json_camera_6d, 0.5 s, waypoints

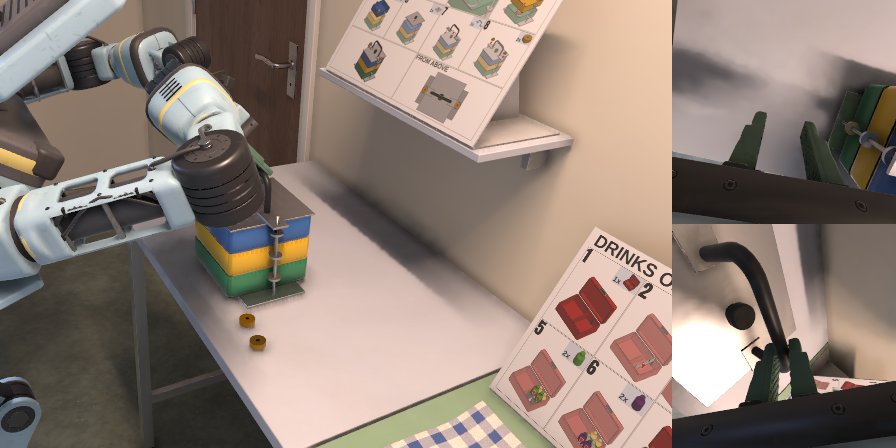R -131 -89 1163, 62 62 49, 69 -72 4, 12. L -271 -146 1382, 7 82 57, 57 44 -70, 36. Base. Camera 711, 9 -87 -48
{"right": {"position": [-0.131, -0.089, 1.163], "rotation": [-0.379, -0.311, 0.872, 0.692, -0.721, 0.043], "gripper": 0.012}, "left": {"position": [-0.271, -0.146, 1.382], "rotation": [0.822, -0.373, 0.430, 0.565, 0.440, -0.698], "gripper": 0.036}, "base": [0.000, 0.000, 0.000]}

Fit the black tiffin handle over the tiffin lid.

{"right": {"position": [-0.129, -0.089, 1.164], "rotation": [-0.380, -0.314, 0.870, 0.697, -0.716, 0.045], "gripper": 0.000}, "left": {"position": [-0.271, -0.146, 1.383], "rotation": [0.822, -0.373, 0.430, 0.565, 0.440, -0.698], "gripper": 0.036}, "base": [0.000, 0.000, 0.000]}
